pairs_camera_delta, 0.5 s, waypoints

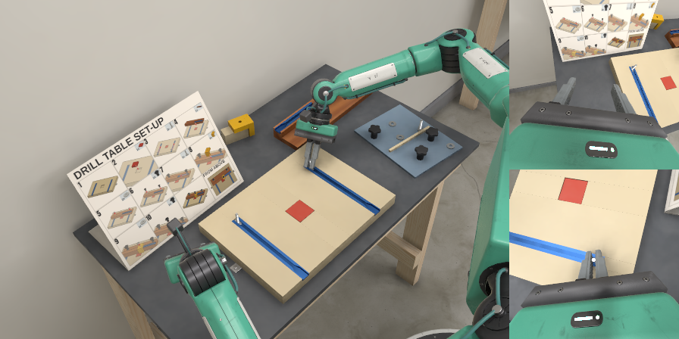R 159 -17 1584, -17 96 23, -92 -24 31, 6. L -149 188 1216, -25 -2 97, 92 -31 23, 70. Base. Camera 2013, -7 -69 -72

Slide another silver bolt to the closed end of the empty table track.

R: position x=-5 y=-1 z=+4 rotation rx=+0.1 ry=-0.2 rz=+0.2 grip=-6 | L: position x=+0 y=+0 z=+0 | base forward=+0 left=+0 turn_left=+0.0
